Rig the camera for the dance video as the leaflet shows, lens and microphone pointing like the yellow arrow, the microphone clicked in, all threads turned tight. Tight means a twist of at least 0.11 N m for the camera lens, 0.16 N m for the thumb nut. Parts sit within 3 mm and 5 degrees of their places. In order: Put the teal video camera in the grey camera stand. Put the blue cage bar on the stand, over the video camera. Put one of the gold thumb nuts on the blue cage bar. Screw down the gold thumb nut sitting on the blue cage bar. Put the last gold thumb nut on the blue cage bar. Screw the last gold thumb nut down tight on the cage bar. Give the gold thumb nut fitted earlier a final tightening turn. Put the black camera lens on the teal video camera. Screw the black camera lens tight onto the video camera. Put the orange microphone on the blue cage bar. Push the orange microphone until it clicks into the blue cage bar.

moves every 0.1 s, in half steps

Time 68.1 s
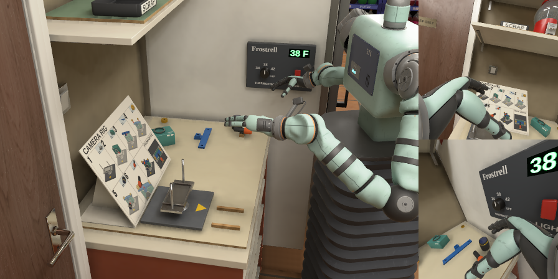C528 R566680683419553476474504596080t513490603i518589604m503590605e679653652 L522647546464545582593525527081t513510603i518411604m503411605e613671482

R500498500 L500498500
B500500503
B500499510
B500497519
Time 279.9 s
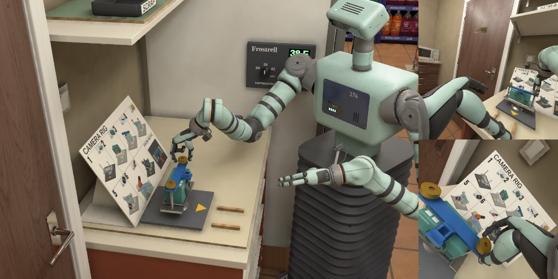C528 R475697582500600501402500520015t501520605i524560606m506537560e534695628 L558692543427545552566525571081t513510603i518411604m503411605e668718534

Rt494509499i507492499
Rt502510499i499491499
Rt506510499i494490498
Rt508507500
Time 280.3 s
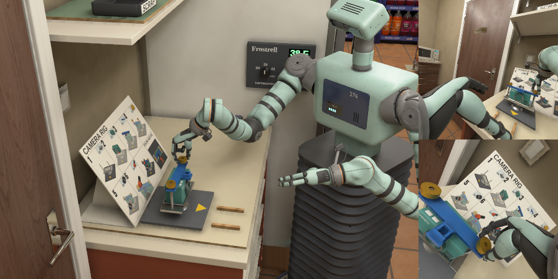C528 R476697582500600501402500520004t498528604i527552605m506537560e534695628 L558692543427545552566525571081t513510603i518411604m503411605e668718534

Rt507505500i495495499
Rt508505500
Rt509504499i494496498
Rt510504499i493496498
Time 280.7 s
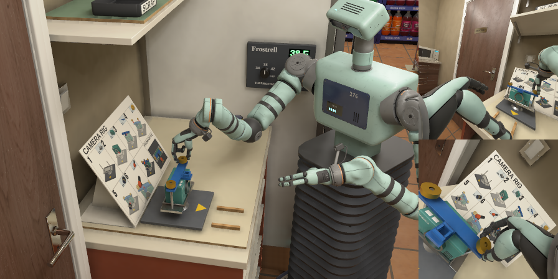C528 R475697582500600501402500520008t501526605i524554605m506537560e534695628 L558692543427545552566525571081t513510603i518411604m503411605e668718534

Rt511505499i492496498
Rt512506498i492495498
Rt512507498i494494498
Ri495493498
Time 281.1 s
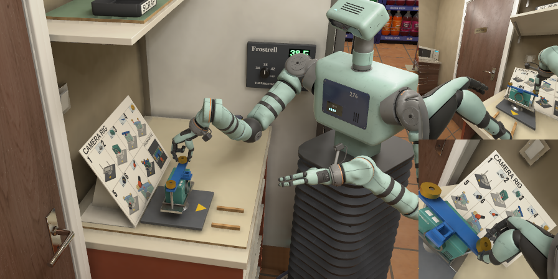C528 R475697582500600501402500520013t510522605i515558605m506537560e534695628 L558692543427545552566525571081t513510603i518411604m503411605e668718534

Rt506501500i497501500
Rt504498500i498503500
Rt503496500i499505500
Rt498497500i502504500
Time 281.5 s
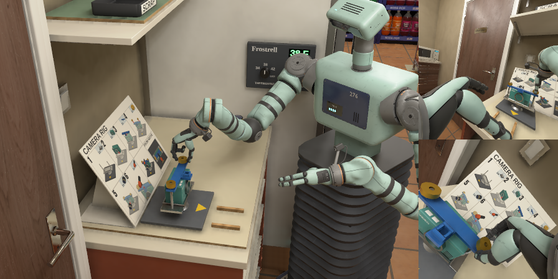C528 R476697582500600501402500520018t514519605i512562605m506537560e534695628 L558692543427545552566525571081t513510603i518411604m503411605e668718534

Rt491499500i509501500
Rt484504500i514496500
Rt484508499i515492500
Rt490509499i509492499
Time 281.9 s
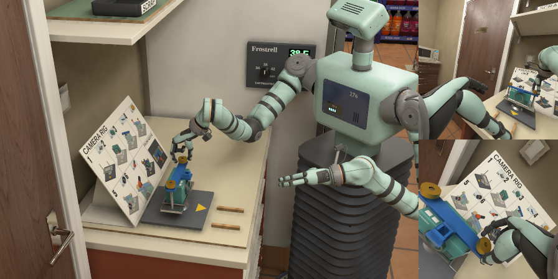C528 R475697582500600501402500520013t498522605i527558606m506537560e534695628 L558692543427545552566525571081t513510603i518411604m503411605e668718534

Rt499509499i502491499
Rt505510500i496491499
Rt507509500i494491499
Rt508506500i495494499
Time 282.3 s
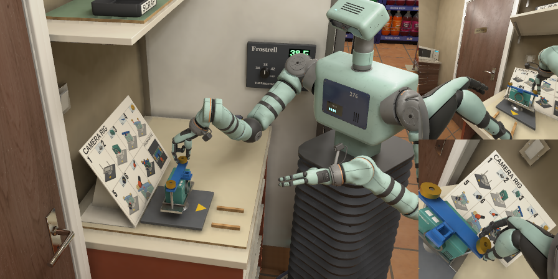C528 R476697582500600501402500520004t499528605i527552606m506537560e534695628 L558692543427545552566525571081t513510603i518411604m503411605e668718534

Rt508505500i495495498
Rt509504499i495496498
Rt510504499i493496498
Rt511505499i492496498
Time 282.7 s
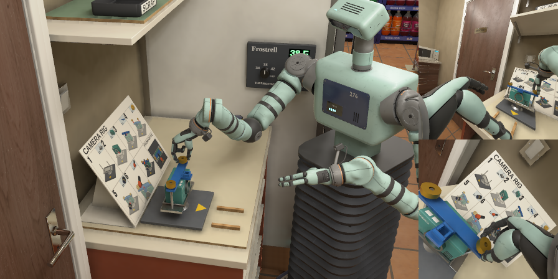C528 R475697582500600501402500520009t502525605i522555605m506537560e534695628 L558692543427545552566525571081t513510603i518411604m503411605e668718534

Rt512506498i492495498
Rt512507498i493494498
Rt511508498i495493498
hold
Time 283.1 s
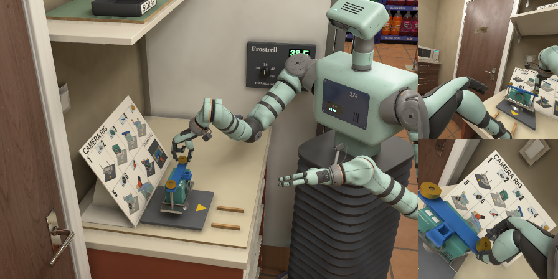C528 R475697582500600501402500520014t511521605i514558605m506537560e534695628 L558692543427545552566525571081t513510603i518411604m503411605e668718534

Rt505499500i498502500
Rt503496500i499505500
Rt500496500
R502498501t494498500i506502500
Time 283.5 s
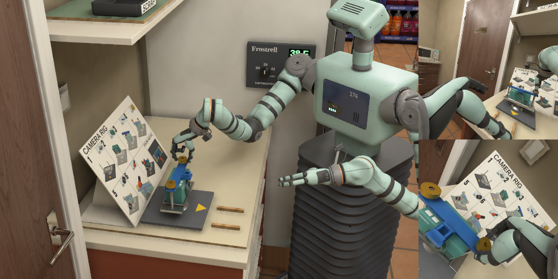C528 R475697582500600501402500520019t514518605i512562605m506537560e534695628 L558692543427545552566525571081t513510603i518411604m503411605e668718534

Rt486502500i512498500
Rt483507500i516494500
Rt487509499i512492500
Rt496509499i505492499
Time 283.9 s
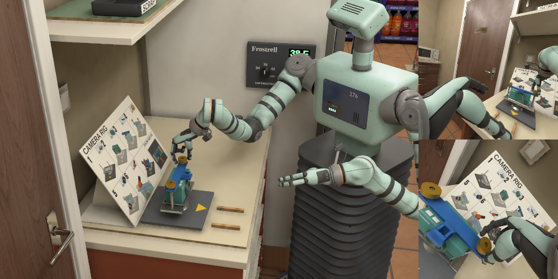C528 R476697582500600501402500520010t497524605i529557606m506537560e534695628 L558692543427545552566525571081t513510603i518411604m503411605e668718534

Rt503510500i497491499
Rt507510500i494491498
Rt508506500
Ri496495499
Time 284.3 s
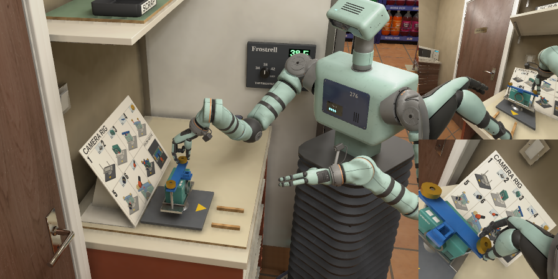C528 R476697582500600501402500520005t499528605i526553605m506537560e534695628 L558692543427544552566525571081t513510603i518411604m503411605e668718534

Rt508505499i495495498
Rt510504499i494496498
Rt511504499i493496498
Rt512505498i493496498
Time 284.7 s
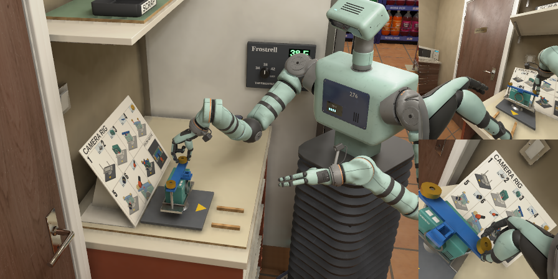C528 R475697582500600501402500520010t503524605i521556605m506537560e534695628 L558692543427545552566525571081t513510603i518411604m503411605e668718534

Rt512506498i493495498
Rt511508498i493493498
Rt509509498
Rt505500500i496501500
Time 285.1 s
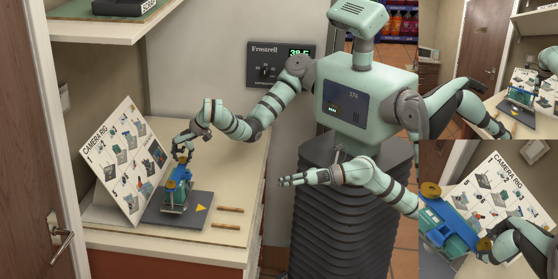C528 R476697582500600501402500520014t512522605i513559605m506537560e534695628 L558692543427545552566525571081t513510603i518411604m503411605e668718534

Rt503497500i498503500
Rt502496500i499504500
Rt497497500i503503500
Rt489500500i510500500
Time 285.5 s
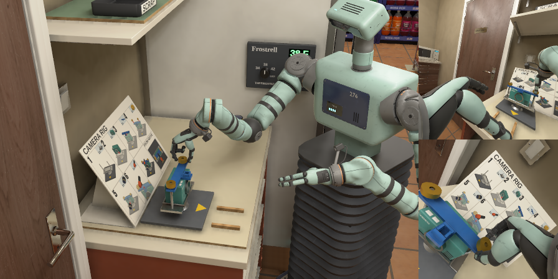C528 R476697582500600501402500520019t513518605i513562605m506537560e534695628 L558692543427545552566525571081t513510603i518411604m503411605e668718534

Rt484505500i515495500
Rt485508499i515493500
Rt492509499i508492499
Rt500509500i500491499
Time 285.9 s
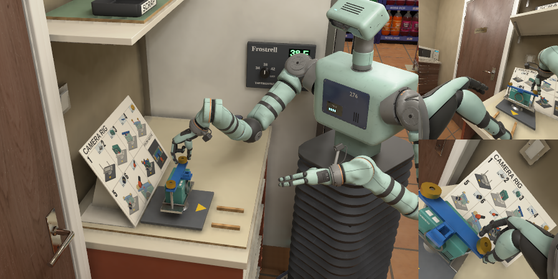C528 R476697582500600501402500520008t497525604i529555605m506537560e534695628 L558692543427545552566525571081t513510603i518411604m503411605e668718534

Rt506510500i495490498
Rt508507500
Rt508506500i496495499
Rt508505500i495495499
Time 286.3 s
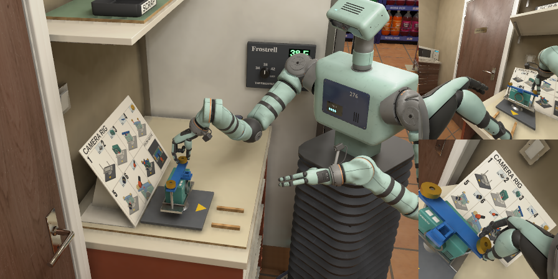C528 R476697582500600501402500520005t499527605i526553605m506537560e534695628 L558692544427545552566525571081t513510603i518411604m503411605e668718534

Rt509504499i494496498
Rt510504499i493496498
Rt511505498i492496498
Rt512506498i492495498
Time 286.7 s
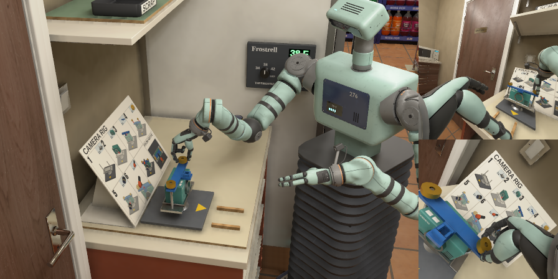C528 R475697582500600501402500520011t504523605i520557605m506537560e534695628 L558692543427545552566525571081t513510603i518411604m503411605e668718534

Rt512507498i493494498
Rt511508498i495493498
Rt506500500i496500500
Rt504498500i498502500
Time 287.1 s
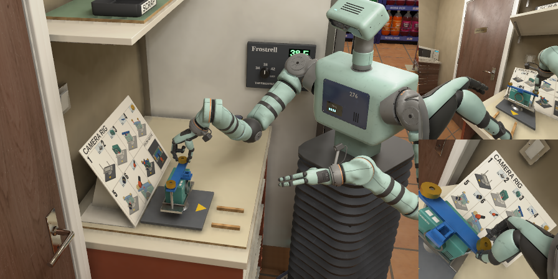C528 R475697582500600501402500520014t513521605i513559605m506537560e534695628 L558692543427545552566525571081t513510603i518411604m503411605e668718534

Rt502496500i498504500
Rt499497500i501504500
Rt492499500i507502500
Rt486503500i514497500
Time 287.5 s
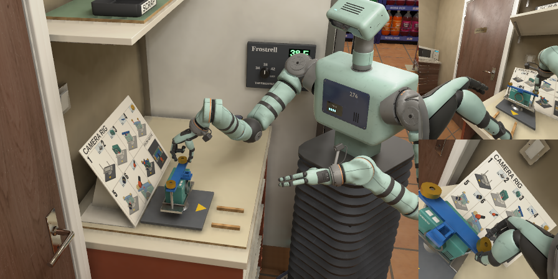C528 R476697582500600501402500520019t510518605i516563605m506537560e534695628 L558692543427545552566525571081t513510603i518411604m503411605e668718534

Rt484507500i516493500
Rt489508499i511492499
Rt497509499i503492499
Rt504510500i496491499
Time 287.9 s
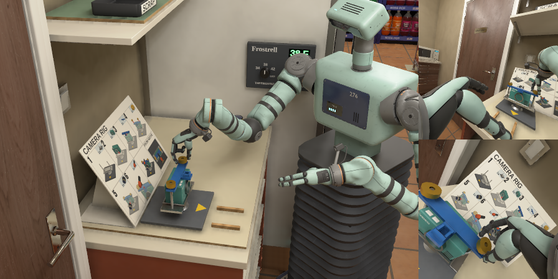C528 R476697582500600501402500520006t497526604i528554605m506537560e534695628 L558692543427545552566525571081t513510603i518411604m503411605e668718534

Rt507510500i494491499
Rt507506500i495494499
R501498503t508505499
Rt508504499i495495498
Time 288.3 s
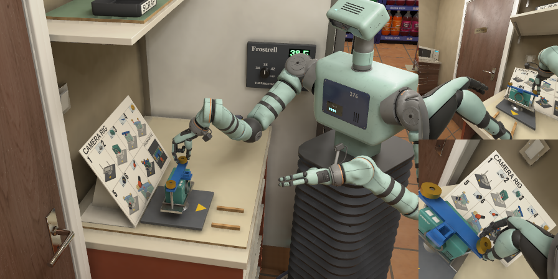C528 R476697582500600501402500520005t499527605i525553606m506537560e534695628 L558692543427545552566525571081t513510603i518411604m503411605e668718534

Rt510504499i494496498
Rt511504499i493496498
Rt512505499i493496498
Rt512507498i493494498
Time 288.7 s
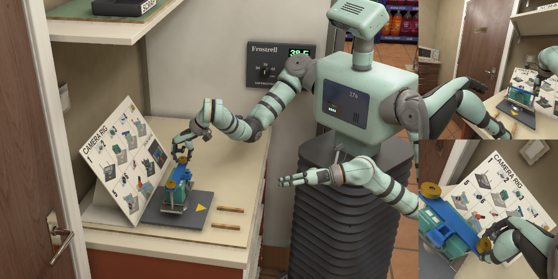C528 R475697582500600501402500520012t506523605i519557606m506537560e534695628 L558692543427545552566525571081t513510603i518411604m503411605e668718534

Rt511508498i494493498
hold
Rt505499500i497501500
Rt503497500i498504500
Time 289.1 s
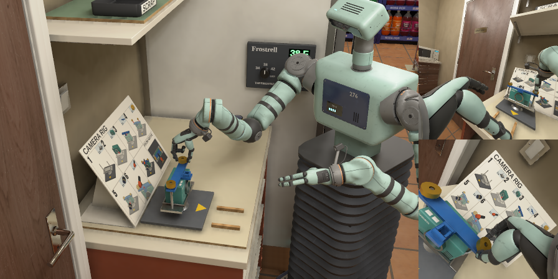C528 R475697582500600501402500520015t513521605i513559606m506537560e534695628 L558692543427545552566525571081t513510603i518411604m503411605e668718534

Rt501496500i498504500
Rt495497500i504503500
Rt488501500i511499500
Rt484506500i516495500
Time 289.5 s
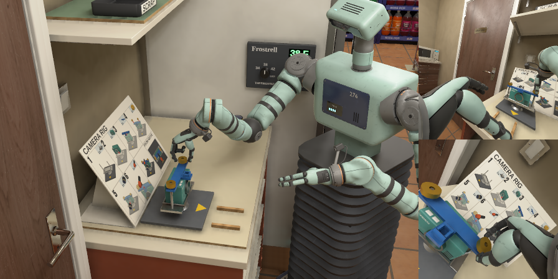C528 R476697582500600501402500520018t507518605i519562606m506537560e534695628 L558692543427545552566525571081t513510603i518411604m503411605e668718534

Rt486508499i514493499
Rt493509499i506492499
Rt502510499i499491499
Rt507510500i495490499
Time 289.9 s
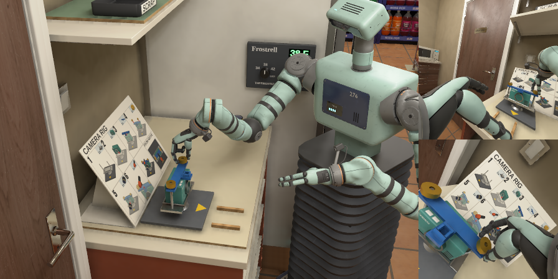C528 R476697582500600501402500520005t498527605i528553605m506537560e534695628 L558692543427545552566525571081t513510603i518411604m503411605e668718534

Rt508506500i495493499
Rt508505500
Rt508505499i495495498
Rt509504499i494496498
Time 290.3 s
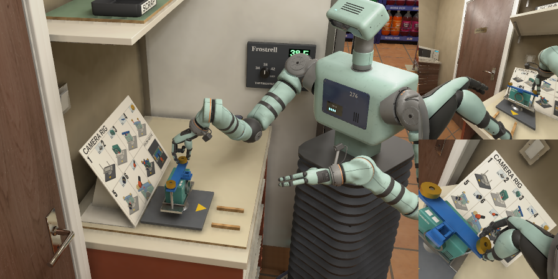C528 R476697582500600501402500520006t500527604i525553605m506537560e534695628 L558692544427545552566525571081t513510603i518411604m503411605e668718534

Rt511504499i493496498
Rt512505499i492496498
Rt512506498i492495498
Rt511507498i493494498
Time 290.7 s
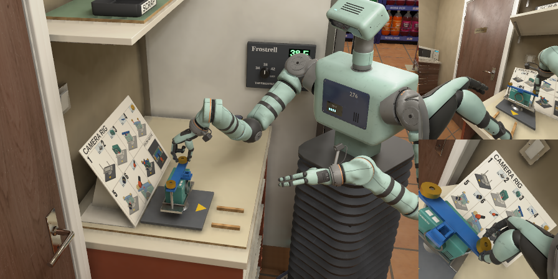C528 R475697582500600501402500520013t507522605i517558605m506537560e534695628 L558692543427545552566525571081t513510603i518411604m503411605e668718534

Rt510508498
Rt506500500i497500500
Rt504498500i498503500
Rt502496500i498505500
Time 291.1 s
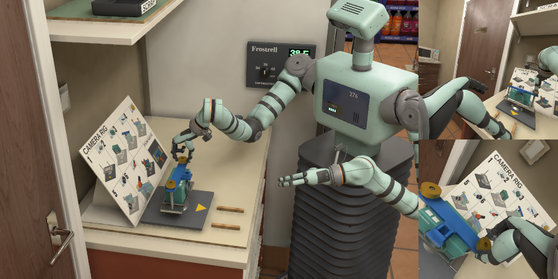C528 R476697582500600501402500520016t514520605i513560605m506537560e534695628 L558692543427545552566525571081t513510603i518411604m503411605e668718534

Rt498497500i502504500
Rt490499500i508501500
Rt484504500i514496500
Rt484507499i515492499
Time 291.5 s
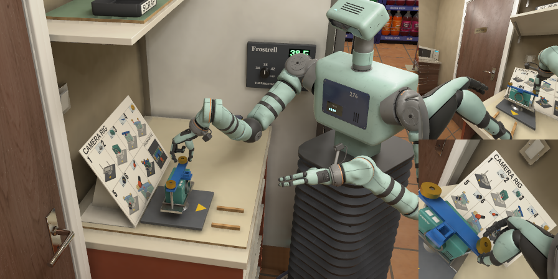C528 R476697582500600501402500520017t503519605i522561606m506537560e534695628 L558692543427545552566525571081t513510603i518411604m503411605e668718534

Rt490509499i509492499
Rt499509499i502491499
Rt505510500i496491499
Rt507509500i494491499
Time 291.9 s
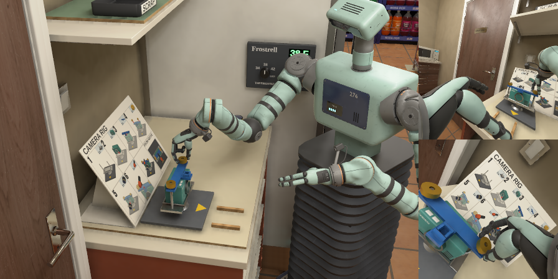C528 R476697582500600501402500520004t498528604i527552605m506537560e534695628 L558692543427545552566525571081t513510603i518411604m503411605e668718534

Rt508506500i495494499
Rt508505500i495495499
Rt509504499i495496498
Rt510504499i494496498
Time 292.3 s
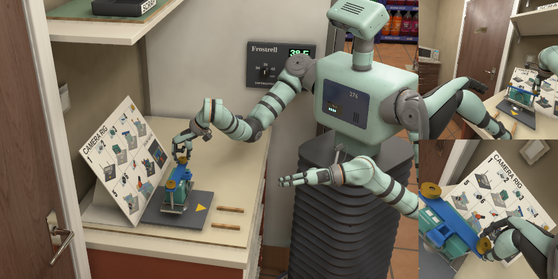C528 R476697582500600501402500520007t500526605i524554605m506537560e534695628 L558692543427545552566525571081t513510603i518411604m503411605e668718534

Rt511504499i493496498
Rt512505498i492495498
Rt512507498i493494498
Rt511508498i494493498
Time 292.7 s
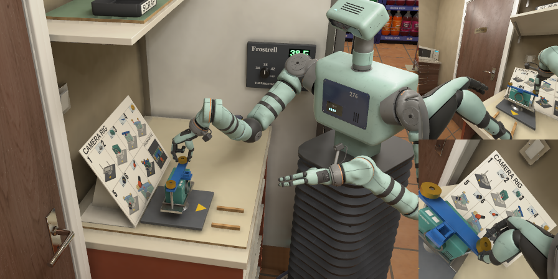C528 R475697582500600501402500520013t509522605i515558605m506537560e534695628 L558692543427545552566525571081t513510603i518411604m503411605e668718534

hold
Rt504499500i497502500
Rt503496500i499505500
Rt500496500
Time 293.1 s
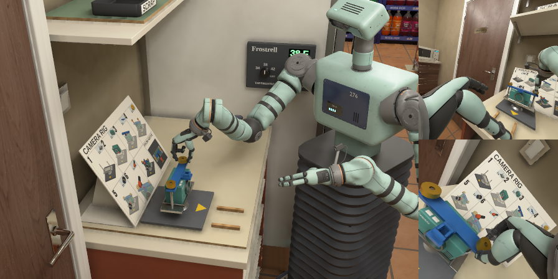C528 R476697582500600501402500520017t514519605i512561605m506537560e534695628 L558692543427545552566525571081t513510603i518411604m503411605e668718534

Rt494498500i506502500
Rt487502500i513498500
Rt483506500i516494500
Rt487508499i512492499
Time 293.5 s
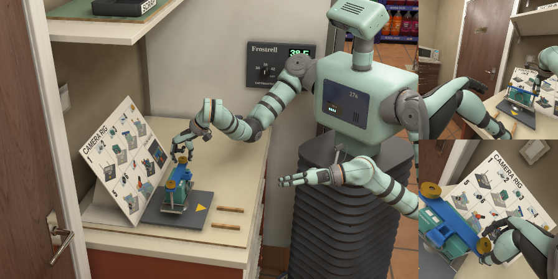C528 R476697582500600501402500520015t500520605i526559606m506537560e534695628 L558692543427545552566525571081t513510603i518411604m503411605e668718534

Rt495509499i504492499
Rt504510500i498491499
Rt507510500i494490499
Rt508506500i495493499
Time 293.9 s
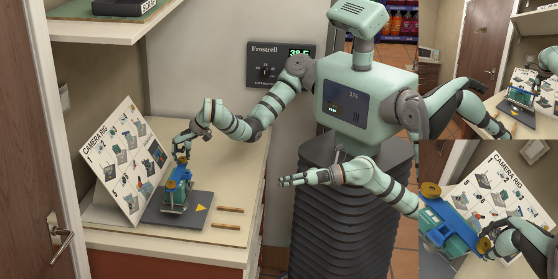C528 R476697582500600501402500520005t498527605i527553605m506537560e534695628 L558692543427545552566525571081t513510603i518411604m503411605e668718534

Ri495495499
Rt508505499i495495498
Rt509504499i494496498
Rt511504499i493496498
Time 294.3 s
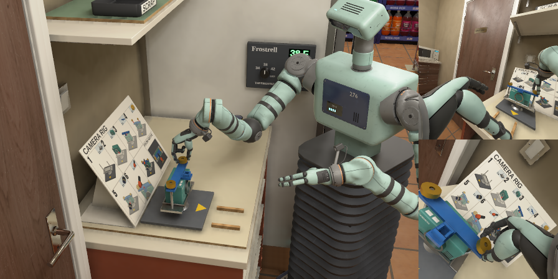C528 R475697582500600501402500520008t501525605i523555606m506537560e534695628 L558692543427545552566525571081t513510603i518411604m503411605e668718534

Rt512505499i493495498
Rt512506498i493494498
Rt511508498i493493498
Rt509509498
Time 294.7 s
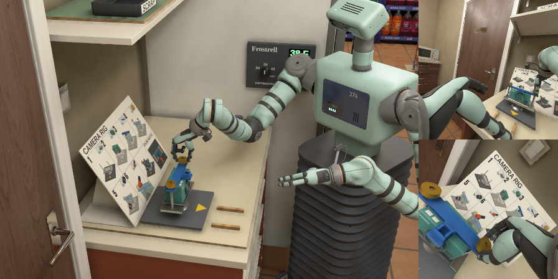C528 R475697582500600501402500520013t510521605i514558606m506537560e534695628 L558692543427545552566525571081t513510603i518411604m503411605e668718534

Rt506500500i497501500
Rt504497500i499504500
Rt502496500i499504500
Rt496497499i503503499
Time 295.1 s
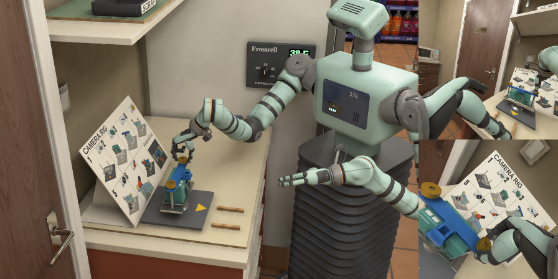C528 R476697582500600501402500520018t514519605i512562606m506537560e534695628 L558692543427545552566525571081t513510603i518411604m503411605e668718534

R501498503t489500500i510500500
Rt484505500i516496500
Rt485508499i515493500
Rt492509499i508492499
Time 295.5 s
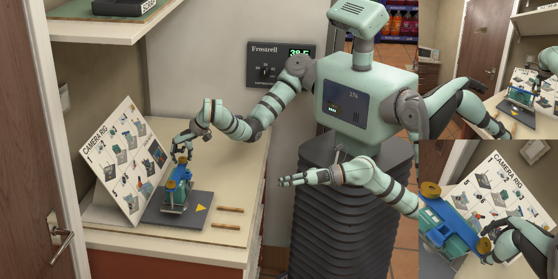C528 R475698582500600501402500520012t498523605i528558605m506537560e534695628 L558692543427545552566525571081t513510603i518411604m503411605e668718534

Rt500510500i500491499
Rt506510500i495490499
Rt508507500i494492499
Ri495494499
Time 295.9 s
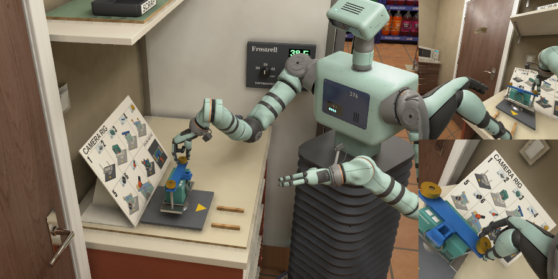C528 R476697582500600501402500520005t499528605i527553606m506537560e534695628 L558692543427544552566525571081t513510603i518411604m503411605e668718534

Rt508505499i495495498
Rt509504499i494495498
Rt510504499i493496498
Rt511505499i492496498
